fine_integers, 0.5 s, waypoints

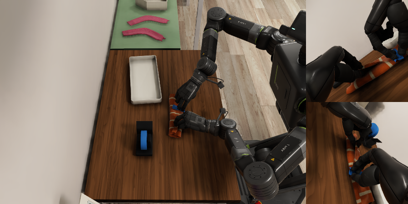R 510 -60 25, 28 0 -96, 62 76 18, 3, tips 15 38 124, 24 56 126, 6 56 125, -10 41 66, -22 39 59. L 547 42 35, 70 -25 -67, -63 23 -74, 0, tips 18 -40 125, 25 -50 126, 7 -48 126, -10 -42 57, -22 -41 51. Base. Camera 683 863 1078, -2 -68 -74, -100 5 -1
51002,-5990,2498,9844,26952,1377,262,1520,3819,12403,2357,5566,12572,627,5596,12517,-981,4054,6614,-2169,3945,5923,54706,4199,3513,-14448,20546,-9093,0,1777,-3964,12527,2520,-5031,12568,724,-4844,12561,-987,-4198,5661,-2191,-4132,5123,0,0,0

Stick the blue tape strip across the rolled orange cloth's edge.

51005,-6002,2458,9846,26951,1374,312,1534,3821,12404,2378,5634,12560,625,5582,12473,-984,4070,6614,-2155,3950,5921,54960,4047,4141,-14420,20506,-9128,1808,1436,-2975,12382,2380,-6286,12543,593,-6424,12515,-982,-4046,6594,-2078,-3878,5913,22,-3,1
